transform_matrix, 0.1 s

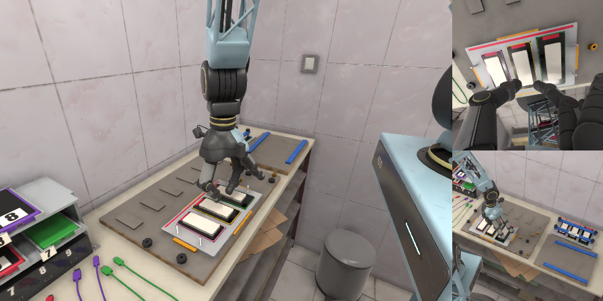R 496 -41 93, 0 0 -100, -41 -91 0, 22, tips 0 -24 175, 30 124 157, 0 22 178, -30 119 162. Camera 308 418 447, 33 -84 -43, -93 -37 1
matrix: 0.910 -0.414 -0.002 0.496 -0.414 -0.910 0.001 -0.041 -0.003 0.000 -1.000 0.093; gripper: 0.022; thumb: 0.000 -0.024 0.175; index: 0.030 0.124 0.157; middle: 0.000 0.022 0.178; ring: -0.030 0.119 0.162

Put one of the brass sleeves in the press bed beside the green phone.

matrix: 0.766 -0.642 -0.002 0.473 -0.642 -0.766 0.002 -0.101 -0.003 0.000 -1.000 0.092; gripper: 0.023; index: 0.030 0.125 0.157; ring: -0.030 0.125 0.156
